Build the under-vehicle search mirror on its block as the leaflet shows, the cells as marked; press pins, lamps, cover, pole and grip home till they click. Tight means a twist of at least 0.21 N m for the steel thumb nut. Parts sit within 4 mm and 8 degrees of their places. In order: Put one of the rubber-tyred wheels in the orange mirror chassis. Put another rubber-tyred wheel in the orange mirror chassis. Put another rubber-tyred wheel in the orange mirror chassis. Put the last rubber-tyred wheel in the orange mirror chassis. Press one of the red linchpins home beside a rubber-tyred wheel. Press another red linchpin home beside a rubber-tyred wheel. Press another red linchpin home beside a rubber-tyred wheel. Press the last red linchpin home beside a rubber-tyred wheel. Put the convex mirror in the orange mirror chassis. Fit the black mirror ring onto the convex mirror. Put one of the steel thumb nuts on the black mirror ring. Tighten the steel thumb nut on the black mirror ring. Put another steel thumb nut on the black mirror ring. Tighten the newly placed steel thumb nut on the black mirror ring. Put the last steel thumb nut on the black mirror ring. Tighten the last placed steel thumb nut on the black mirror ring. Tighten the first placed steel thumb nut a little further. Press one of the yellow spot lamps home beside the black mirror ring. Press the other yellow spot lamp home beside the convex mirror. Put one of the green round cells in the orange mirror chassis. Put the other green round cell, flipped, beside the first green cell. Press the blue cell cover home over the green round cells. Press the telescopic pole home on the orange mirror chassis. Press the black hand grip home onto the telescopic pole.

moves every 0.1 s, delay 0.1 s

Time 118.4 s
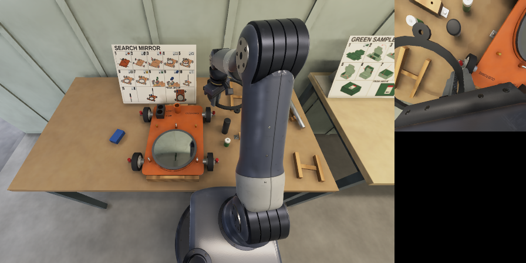C557 R519650379501600500431500428017e531543314 E500557

R466493443499483500500
R466495443500483500500
R466497443500482500500
R465499443499482500500
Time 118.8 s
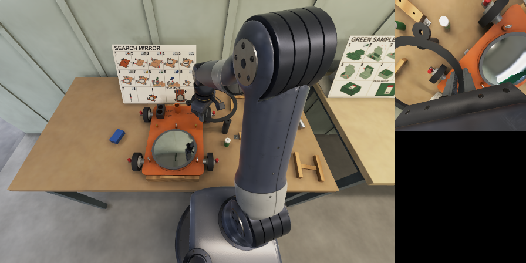C557 R505648355501600500452500412017e527534297 E500557

R465501443499483500500
R466503444500483500500
R466505444500483501500
R466508445500483501500
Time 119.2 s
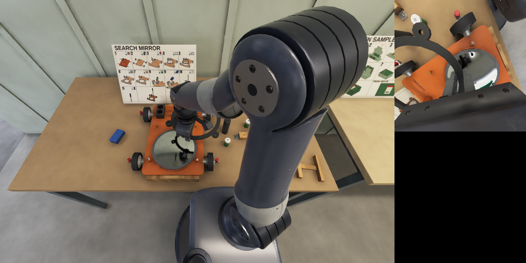C557 R490648330502600500477500403017e524529283 E500557

R469512449500485500500
R473515456499487500500
R480517468499490501500
R488517481500494501500
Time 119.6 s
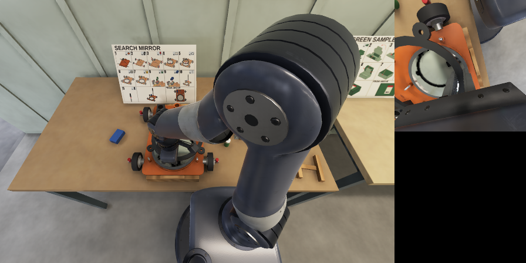C557 R478653310502600500498500400017e520529277 E500557

R494511491
hold
R500500500500500500500
hold
R500501501
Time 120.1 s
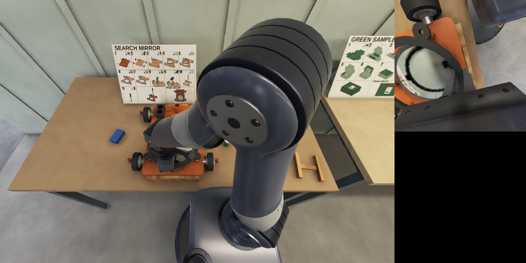C557 R476657306501600500502500400017e516530277 E500557

R500507501
R501513502501499500500
R501514502
R500512501
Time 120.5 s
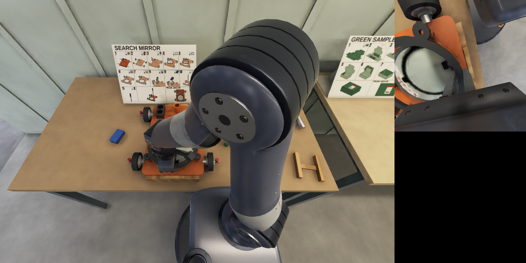C557 R476660306501600500502500400017e513531279 E500557

R501507500
R501502500501500501500
hold
R500500500
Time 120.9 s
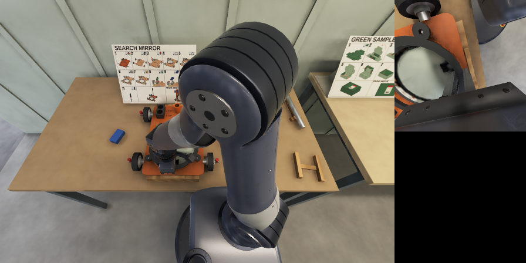C557 R476663307501600500502500400017e511532281 E500557

hold
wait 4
R500504501
R500508501
R500509500
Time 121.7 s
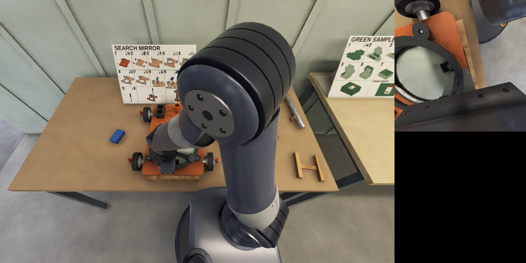C557 R476664307501600501502501400017e510532281 E500557

R501508500
hold
hold
R500500500
hold
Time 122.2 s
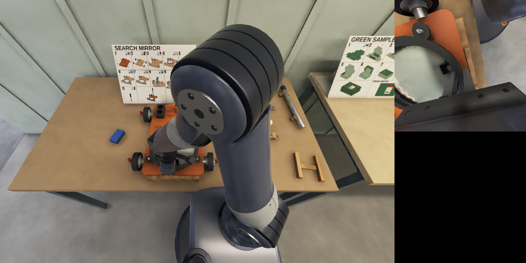C557 R476666307500600501502501400017e508533282 E500557

hold
hold
R501501500500500500510
R501501500500500500508
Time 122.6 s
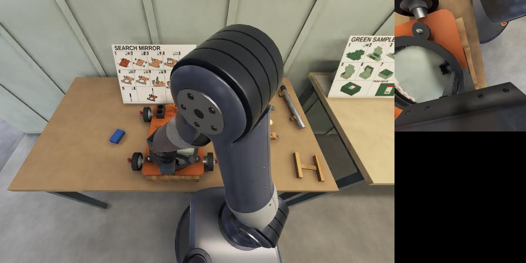C557 R475666307501600501502501400017e508533282 E500557

hold
hold
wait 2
R504487501
R511475501500502500504
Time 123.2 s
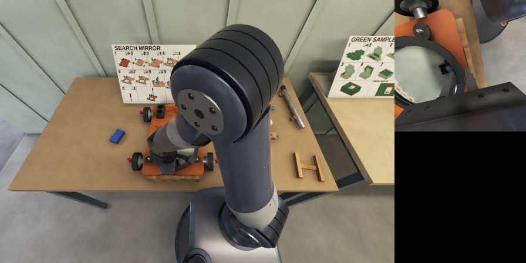C557 R476666307501600501502501400024e508533282 E500557

R531477502500505500500
R551486503500508500504
R561492504500510500500
R562496504500510499504
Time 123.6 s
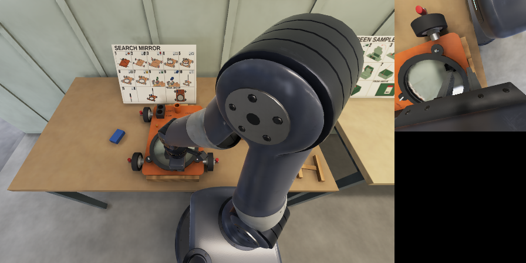C557 R488657308500600501496501400032e522528276 E500557

R562500503500510499500
R562502503500510499503
R563503504500510499500
R564505504500510499504
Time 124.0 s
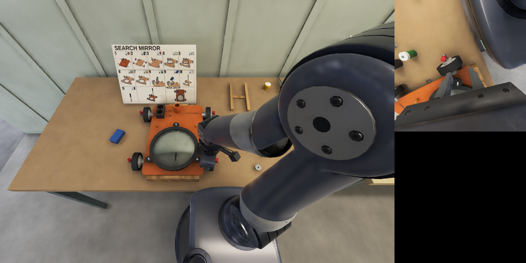C557 R515656309500600500480500402039e534526270 E500557

R563507504500511499500
R563510504500511499504
R562513504500510499500
R561516504500509499500
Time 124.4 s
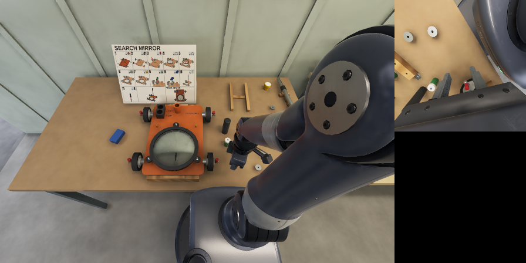C557 R541659311499600500465499406047e540526271 E500557

R554520503500508498500
R545524503499507498503
R530524502499505499500
R517522501500503499500
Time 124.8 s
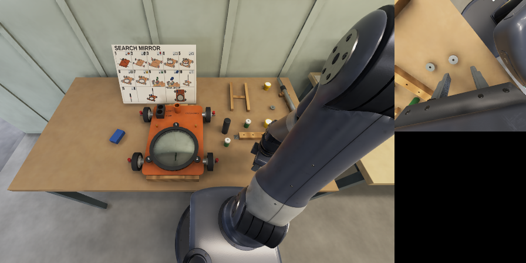C557 R563667313499600499454499411050e551529285 E500557

R507513500
hold
hold
R500501500
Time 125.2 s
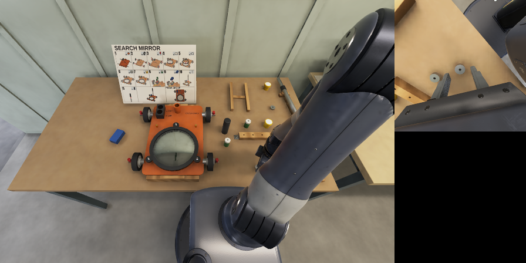C557 R568672313500600499452499412050e557533292 E500557

R500503500
R500511500
R501518500
R501520500
